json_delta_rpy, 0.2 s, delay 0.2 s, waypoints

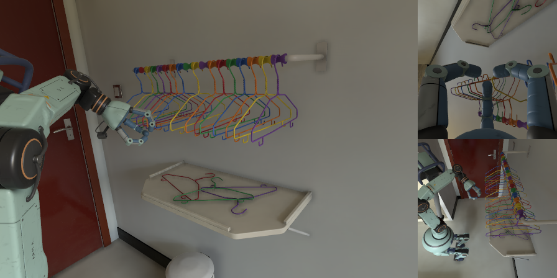R 409 47 299, 59 -47 -66, 80 25 55, 22, tips 0 -19 133, 16 9 133, -17 9 132. Base. Camera -84 -583 490, 75 60 -27, 61 -79 -7

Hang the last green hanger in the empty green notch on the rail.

{"arm": {"position": {"x": 19.6, "y": -2.0, "z": -51.7}, "rotation": {"roll": 10.6, "pitch": -6.3, "yaw": -18.2}, "grip": 0.16, "thumb": {"thumb_x": 0.0, "thumb_y": 0.1, "thumb_z": 0.0}, "index": {"index_x": 0.3, "index_y": 0.1, "index_z": 0.2}, "middle": {"middle_x": -1.0, "middle_y": 0.4, "middle_z": -0.4}}, "base": {"forward": -0.4, "left": 0.4, "turn_left": 0.0}}
